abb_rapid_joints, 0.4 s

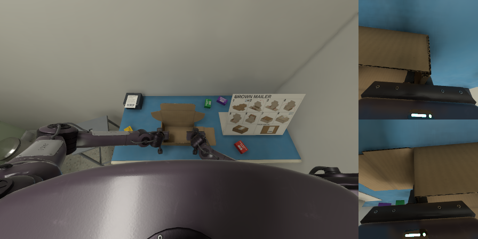R joints 3 28 -60 90 27 -47 43, 438 -109 28, 61 -2 -79, 3 100 0, 2. L joints 47 36 -107 92 -7 -52 108, 436 108 26, 53 -3 -85, 2 100 -2, 16. Torso joints 905. Base. Camera 117 -1 798, 48 -1 -88, -2 -100 0
T_ROB_R: MoveAbsJ [3.2,28.0,-59.9,90.1,26.9,-47.1,43.5], vmax, fine, tool0;
T_ROB_R: g_MoveTo 2.4;
T_ROB_L: MoveAbsJ [46.6,36.1,-106.6,92.1,-6.7,-52.0,108.3], vmax, fine, tool0;
T_ROB_L: g_MoveTo 16.5;
Set_torso [904.8];
Set_base [0.0,0.0,0.0];

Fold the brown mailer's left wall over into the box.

T_ROB_R: MoveAbsJ [2.9,28.3,-59.5,89.8,25.7,-46.2,44.0], vmax, fine, tool0;
T_ROB_R: g_MoveTo 0.0;
T_ROB_L: MoveAbsJ [46.2,35.2,-106.3,90.8,-7.3,-52.7,108.3], vmax, fine, tool0;
T_ROB_L: g_MoveTo 5.9;
Set_base [0.1,0.1,0.0];
